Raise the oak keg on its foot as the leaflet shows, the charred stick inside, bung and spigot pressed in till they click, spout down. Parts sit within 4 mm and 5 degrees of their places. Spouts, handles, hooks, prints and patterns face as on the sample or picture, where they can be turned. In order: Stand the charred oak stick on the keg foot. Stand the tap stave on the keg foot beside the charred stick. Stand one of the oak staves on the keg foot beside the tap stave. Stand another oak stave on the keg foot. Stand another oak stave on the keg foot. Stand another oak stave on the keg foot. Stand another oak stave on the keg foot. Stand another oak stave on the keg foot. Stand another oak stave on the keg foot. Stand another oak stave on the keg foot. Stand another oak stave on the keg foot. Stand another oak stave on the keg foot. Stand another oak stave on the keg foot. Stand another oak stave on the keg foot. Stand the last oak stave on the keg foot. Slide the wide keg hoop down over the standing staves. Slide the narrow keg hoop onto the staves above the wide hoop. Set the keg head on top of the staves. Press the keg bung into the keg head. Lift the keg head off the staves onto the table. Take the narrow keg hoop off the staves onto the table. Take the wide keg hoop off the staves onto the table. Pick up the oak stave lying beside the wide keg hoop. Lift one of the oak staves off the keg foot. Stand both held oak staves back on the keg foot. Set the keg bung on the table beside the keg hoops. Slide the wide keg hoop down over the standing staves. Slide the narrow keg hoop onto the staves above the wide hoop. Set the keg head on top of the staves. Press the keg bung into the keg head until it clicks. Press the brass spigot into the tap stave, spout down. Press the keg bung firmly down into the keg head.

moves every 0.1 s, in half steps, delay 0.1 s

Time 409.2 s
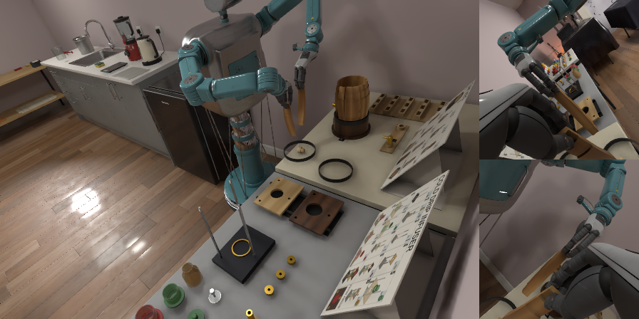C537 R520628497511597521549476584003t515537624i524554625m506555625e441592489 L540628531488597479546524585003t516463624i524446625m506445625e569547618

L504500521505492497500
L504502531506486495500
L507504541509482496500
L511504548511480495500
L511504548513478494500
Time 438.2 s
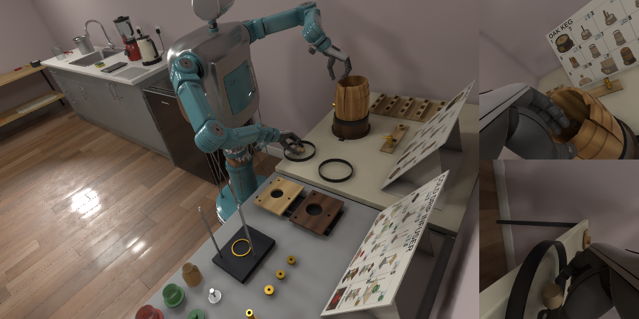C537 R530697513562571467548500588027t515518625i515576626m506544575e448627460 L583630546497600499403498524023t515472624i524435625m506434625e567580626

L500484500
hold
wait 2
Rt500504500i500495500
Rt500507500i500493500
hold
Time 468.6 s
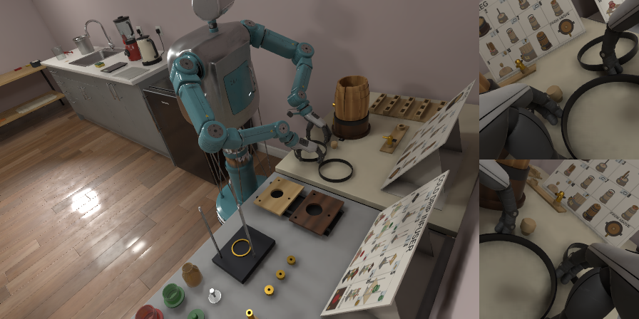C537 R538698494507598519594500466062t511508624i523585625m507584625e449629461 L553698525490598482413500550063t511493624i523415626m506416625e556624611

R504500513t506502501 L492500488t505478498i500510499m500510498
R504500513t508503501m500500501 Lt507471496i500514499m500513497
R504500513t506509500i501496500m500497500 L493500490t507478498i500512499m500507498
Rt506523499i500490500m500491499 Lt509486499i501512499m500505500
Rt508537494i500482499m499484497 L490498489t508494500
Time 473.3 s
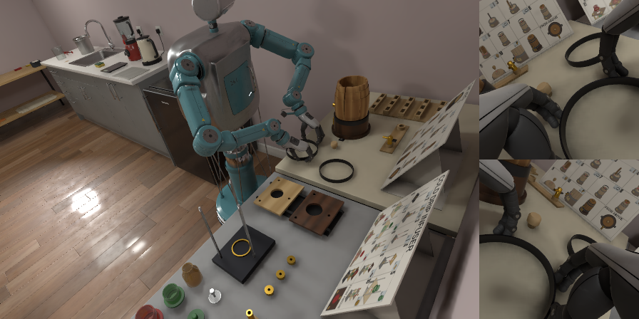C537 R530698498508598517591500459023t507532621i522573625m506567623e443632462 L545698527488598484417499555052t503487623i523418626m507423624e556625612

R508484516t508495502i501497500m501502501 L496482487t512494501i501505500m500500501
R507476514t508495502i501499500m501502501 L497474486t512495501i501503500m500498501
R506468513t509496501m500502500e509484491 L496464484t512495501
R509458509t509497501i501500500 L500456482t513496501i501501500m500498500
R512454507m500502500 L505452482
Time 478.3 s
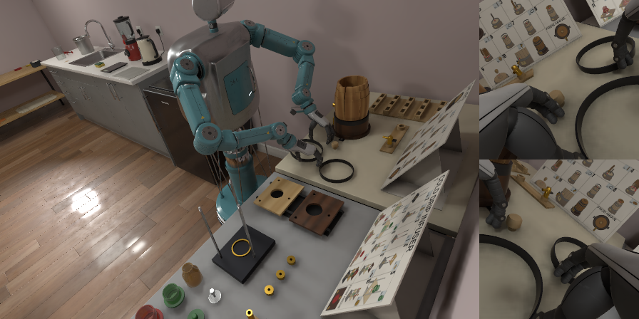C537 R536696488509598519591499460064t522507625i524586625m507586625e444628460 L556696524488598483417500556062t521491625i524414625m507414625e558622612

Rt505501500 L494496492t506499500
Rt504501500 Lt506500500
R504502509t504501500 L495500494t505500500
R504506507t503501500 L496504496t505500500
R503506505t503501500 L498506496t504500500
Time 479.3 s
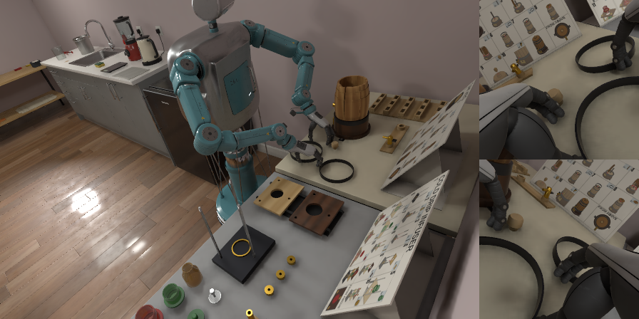C537 R536697488510598520591499459064t519507624i524586625m507586625e444629460 L556697524488598482417500555064t520492624i524414625m507414625e557623613

R491500491t497500500 L504498513t496500500
R489498496t496500500m499500500 L498496514t495500500
R484494504 L488494512
R479492508 L481494512
R479494512 L478496509
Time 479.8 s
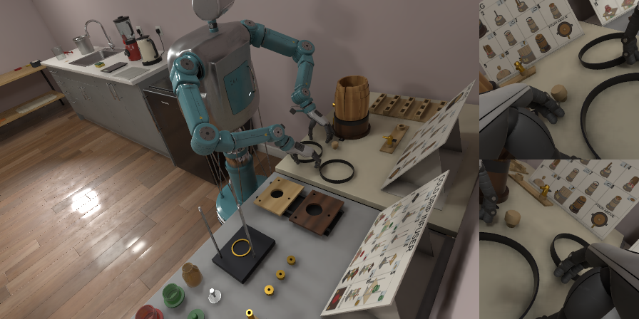C537 R532696487510598520591499459064t516508624i524586625m506587625e441628458 L555696527488598482416500555064t516492625i524414625m507414625e557623616

R484498512 L480496505
R491498509 L488498504
L496500502e504496498
R500500500
hold
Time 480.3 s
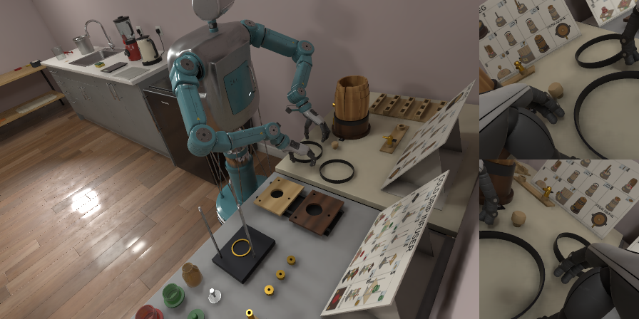C537 R529696489510598520591499459064t516508624i524586625m506587625e439628458 L551696529488598482416500555064t516492625i524414625m507414625e557623617

Li497501500m497508500
Lt499501500m497519501
Lm498525496
Lm500527489
Lm501526486
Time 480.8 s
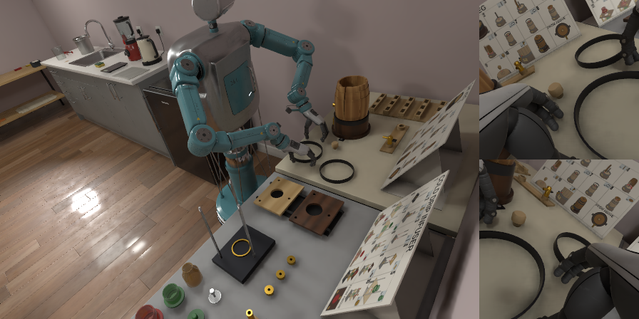C537 R529696489510598520591499459064t516508624i524586625m506587625e439628458 L551696529488598482416500555054t515493625i521415625m504435624e558623617

Lm501523484
Lm501520481
Lm501514483
Lm500507486
Lm500502489
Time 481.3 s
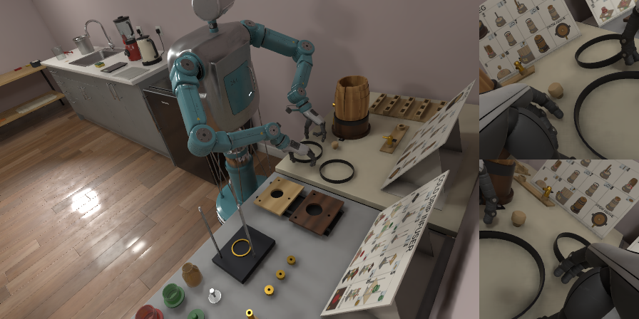C537 R529696489510598520591499459064t516508624i524586625m506587625e439628458 L551696529488598482416500555038t515493625i521415625m505467597e558623617

Lm500500491
hold
hold
Rt499499500i497499500m498491500
Rm498480501
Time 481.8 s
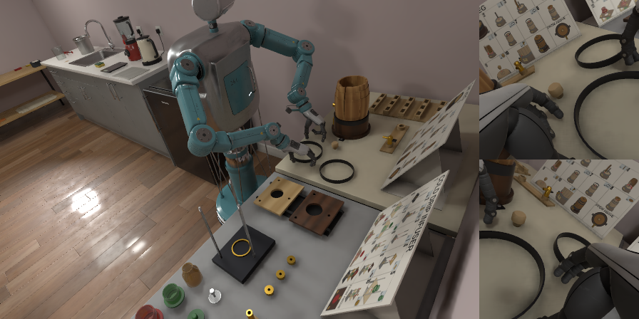C537 R529696489510598520591499459063t516508624i523586625m506585625e439628458 L551696529488598482416500555038t515494625i521415625m505467587e558623617

Ri498499500m499475495
Rm500473489
Rm501474486
Rm501477483
Rm500480481
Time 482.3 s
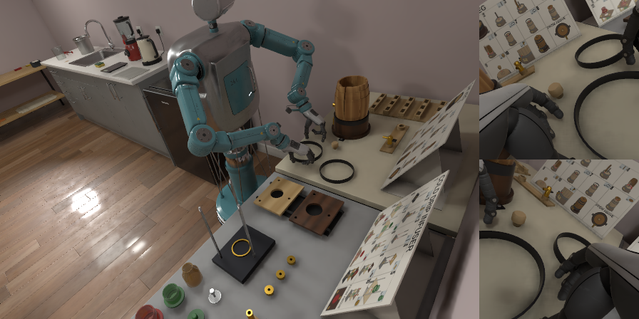C537 R529696489510598520591499459044t515507624i521586625m505545612e439628458 L551696529488598482416500555038t515494625i521415625m505467587e557623617

Rm500487483
Rm501493486
Rm501498489
Rm500500492
Rm500501495
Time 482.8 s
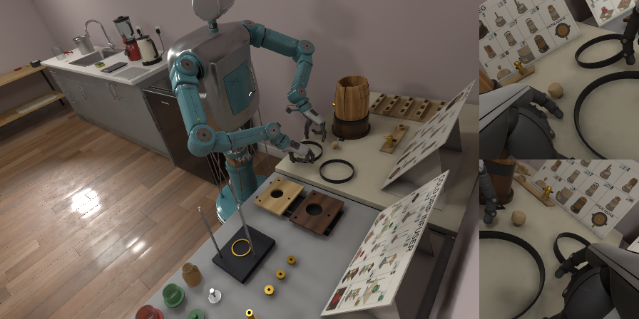C537 R529696489510598520591499459038t515507624i521586625m506533589e439628458 L551696529488598482416500555038t515494625i521415625m505467587e558623617

R498502501501502502500 L499500498
R495504509501508502500 L493504495
R494508519498512501500 L488508488502502499500
R497510521498510501500 L487508487
R504508516500504500500 L491508487500500500500
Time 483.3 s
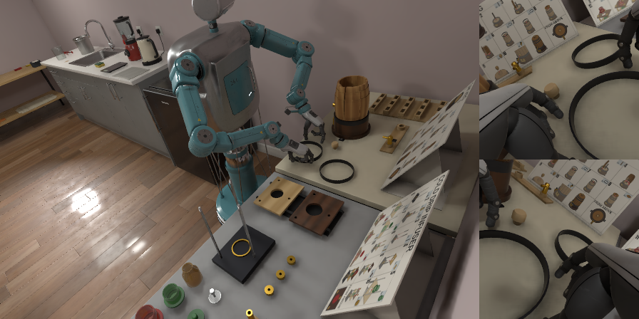C537 R529697492510598519588500453038t515507624i521586625m506533587e440631460 L549697527488598483417500556038t515494625i521415625m505467587e557624614

R506506513 L493506486
R508504512 L494504487
R508502512 L492502488
R506500513 L493500490t502499499
R506500513t503501500 L493500490t504498500i500500501
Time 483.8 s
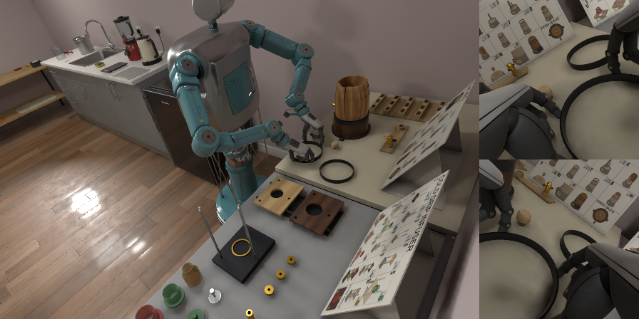C537 R530698494510598519588500453039t512506624i521586625m506533587e442633462 L548698524488598482417500555039t512494624i521414625m505467587e555625611

R507500514t506502500 L492500488t508497499
R507498514t510503501i502498501 L491500487t511495500i502502501
R508498516t514505501i503496501 L489498487t515493500i503504501
Rt517507501i504495501 L489498487t518491501i503506500
R506500517 L488498486t517488501i503507499
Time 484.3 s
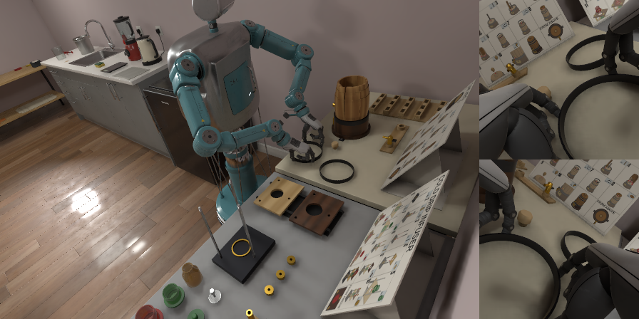C537 R531698495509598518588500452040t512505624i521587626m506533587e442633462 L548698523489598483416500555040t512495623i521413626m505467587e555626611

hold
hold
Rt504503500i499498499
Rt506504500i499497499
Rt509506500i499495498
Rt515508500i502494499
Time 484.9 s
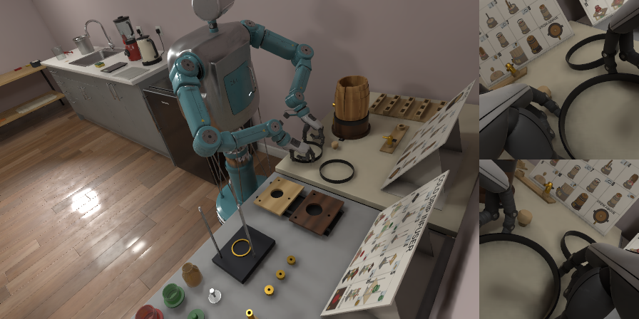C537 R531698495509598518588501452040t509505624i519587624m506533587e442633462 L548698523488598484417499555040t513495624i522413625m505467587e555626610

R506498517t521510500i504492500
Rt523512499i506490501 L488496486
R507494519 L488494486
R508490521 L488488486
R510484520 L488484484t505497500i498503501
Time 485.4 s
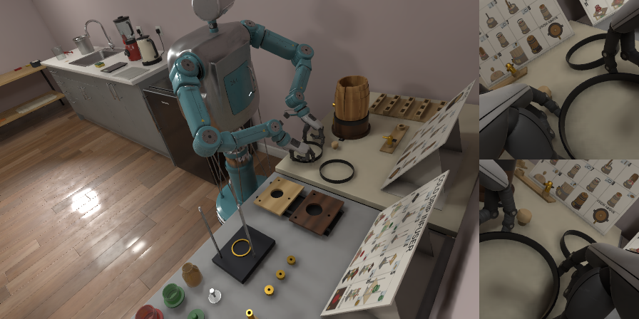C537 R530698494509598517588500453040t514505624i523587625m506533587e442633462 L548698524489598484417499555040t512495624i522413625m505467587e555625611

R512482519 L488482481t507496500i497505501e503492487
R511484517 L488484481t511494500i497507501
R510488515 L489486483t520492501i501509501
R510490515 L488488486t522489501i504510500
Lt522486501i507510499
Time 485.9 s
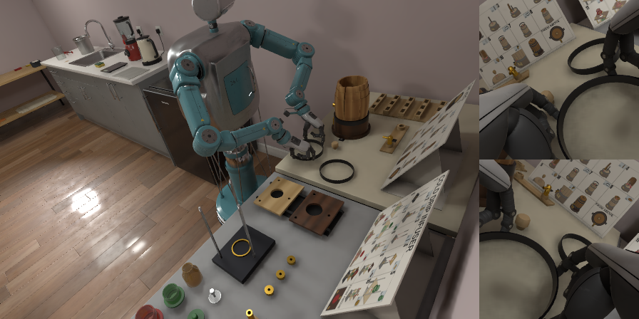C537 R531695494509598518588500453040t516505624i524586625m506533587e443632461 L549695523489598484417500555040t509496624i518414626m505467587e556623610

hold
hold
Lt507497500i499501500
R509494522 Lt510495500i498502500
R508488521 L485488483t514494500i498504500
R507480519e510492497 L487480487t521491500i500506500
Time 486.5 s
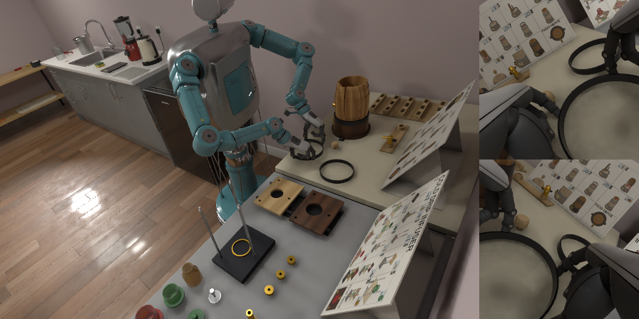C537 R531695494509598518588500453040t516504624i524586625m506533587e442631461 L549695523489598484416499555040t508495624i519413625m505467587e557623610

R509466518 L488466488t524489499i503508500
R509452518 L489450487t524486499i505509500
R510436520 L491432487
R512422521 L492418488e518462496
R514412524 L495410489t504498501i500502500e521454496
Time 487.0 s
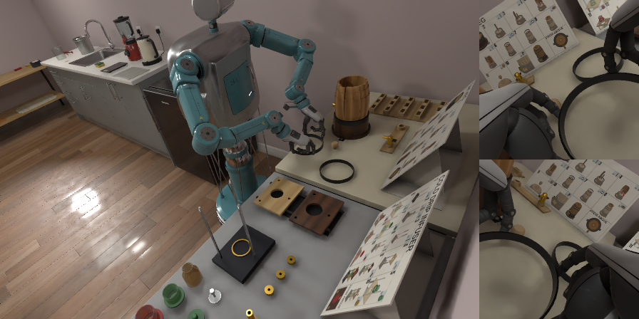C537 R532684493509598517588500453040t516505624i524586625m506533587e443626458 L549684523489598484417500555040t512495624i522413625m505467587e560617612

R518406527 L497406490t506497501i499503500e520454499
R520404526 L498404492t509495502i499505500e516454501
R520404522 L500404496t517492502i501507501e515452504
R520404522 L501404497t521489502i504509501e514452502
R520404522 L503404496t521486501i506511501e513452503
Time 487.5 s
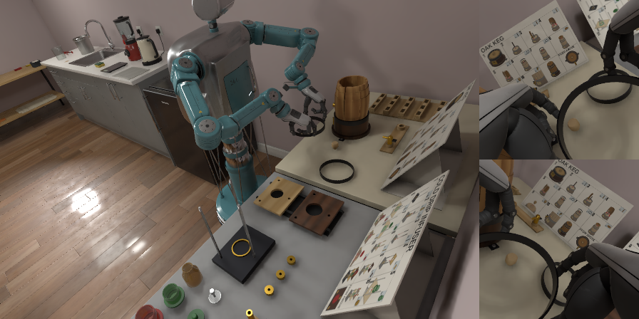C537 R535660495510598518588500453040t516504624i524586625m506533587e450617455 L552660524489598483416500555040t508495624i518413625m505467587e565604615

R520406523 L503406496e510452502
R521408525 L504408498e508452503
R528420529 L509418500e507458510
R538432532 L518430505t513487500i499504499e504460513
R551446540504498498500 L530446512496500502500t516487500i498506498e503470523
